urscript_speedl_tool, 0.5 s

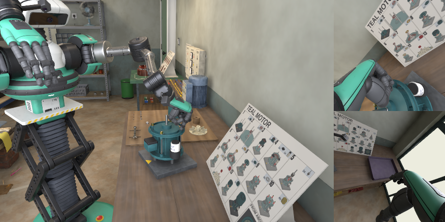R -313 115 549, 0 100 0, 80 0 -60, 96, tips 15 -12 123, 21 106 124, 4 106 125, -13 107 122, -28 104 102. L 57 366 802, -4 98 19, -98 0 -21, 0, tips 21 -44 80, 18 -48 125, 6 -44 74, -10 -40 67, -22 -39 60. Base. Camera 539, 0 35 94, 100 0 0

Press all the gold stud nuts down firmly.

speedl(in_tool([-0.006, 0.008, 0.004, 0.01, 0.01, 0.00]), a=5) # right
rq_move(0) # right
set_thumb([0.000, 0.000, 0.000]) # right
set_index([0.000, 0.000, 0.000]) # right
set_middle([0.000, 0.000, 0.000]) # right
set_ring([0.000, 0.000, 0.000]) # right
set_little([0.000, 0.000, 0.000]) # right
speedl(in_tool([-0.022, 0.001, 0.005, 0.00, 0.00, 0.00]), a=5) # left
rq_move(255) # left
set_thumb([0.000, 0.000, 0.000]) # left
set_index([0.000, 0.000, 0.000]) # left
set_middle([0.000, 0.000, 0.000]) # left
set_ring([0.000, 0.000, 0.000]) # left
set_little([0.000, 0.000, 0.000]) # left
set_base([0.001, 0.000, -0.004])
